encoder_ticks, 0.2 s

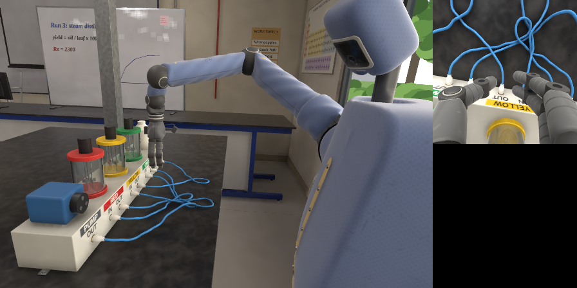R joints 124 39 -120 103 -77 22 36, 769 -267 1060, 0 -1 -100, -41 91 -1, 29, tips 0 -26 177, 15 25 178, -15 25 178. Torso joints 649. Base. Camera 193 603 1446, 32 -90 -28, -94 -35 4
3453,2490,680,3220,1171,2304,2452,29,0,-26,177,15,25,178,-15,25,178,649,0,0,2048

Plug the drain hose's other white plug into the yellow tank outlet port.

3484,2486,646,3223,1190,2323,2383,30,0,-27,177,15,25,178,-15,26,178,648,0,0,2048
